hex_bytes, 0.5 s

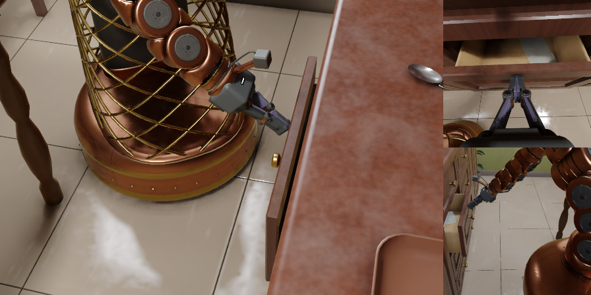R 68 770 760, 73 65 -20, -26 0 -97, 0. Camera 1419, -3 74 68, 100 5 0

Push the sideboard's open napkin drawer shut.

9FD802A4F7FF800801FFC
